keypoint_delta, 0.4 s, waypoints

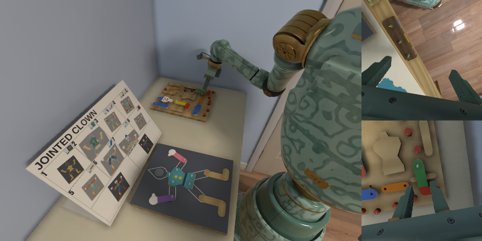R 141 533 834, -20 98 5, 32 2 95, 31. L 215 425 3, 0 100 0, 53 0 -85, 110. Base. Camera 603, 1 69 72, 100 -1 0

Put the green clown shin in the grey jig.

R497536499496501506498499505 L500500500 B500500500
